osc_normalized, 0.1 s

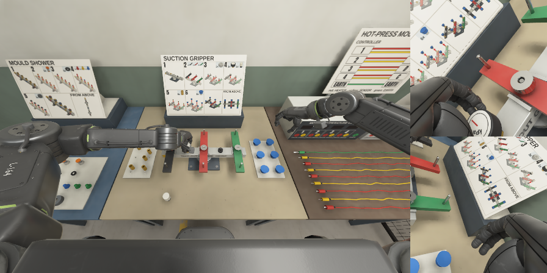R 509 -329 221, 0 0 -100, 77 64 0, 40, tips 13 13 105, 20 65 106, 5 65 105, -9 34 55, -18 33 50. L 472 81 130, -1 0 -100, -97 26 1, 38, tips 12 -14 105, 20 -64 106, 6 -65 105, -8 -34 55, -18 -33 50. Base. Head 0 52. Camera 129 -2 647, 61 0 -79, 0 -100 0

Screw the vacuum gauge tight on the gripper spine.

[0.000, 0.000, 0.000, 0.000, 0.000, 0.000, 0.01, 0.000, 0.000, 0.000, 0.000, 0.000, 0.000, 0.000, 0.000, 0.000, 0.000, 0.000, 0.000, 0.000, 0.000, 0.000, -0.006, -0.003, -0.001, -0.007, -0.001, -0.272, 0.48, 0.009, -0.041, -0.012, 0.000, 0.015, 0.000, 0.000, 0.016, -0.006, 0.000, -0.001, -0.011, 0.006, 0.000, -0.005, 0.000, 0.000, 0.000, 0.000, 0.000]
